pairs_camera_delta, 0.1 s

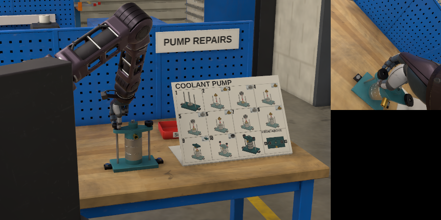R -162 48 1719, 0 96 29, -36 -27 89, 30, tips 14 18 104, 20 61 105, 5 60 105, -8 33 49, -18 33 44. Base. Camera 712, 0 -96 -30

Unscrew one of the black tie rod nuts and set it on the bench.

position x=+0 y=+0 z=+1 rotation rx=+0.1 ry=+28.4 rz=+8.9 grip=+1 thumb thumb_x=+0 thumb_y=-1 thumb_z=+0 index index_x=+0 index_y=-1 index_z=+0 middle middle_x=+0 middle_y=-1 middle_z=+0 ring ring_x=+0 ring_y=+0 ring_z=+1 little little_x=+0 little_y=+0 little_z=+1 | base forward=+0 left=+0 turn_left=+0.0
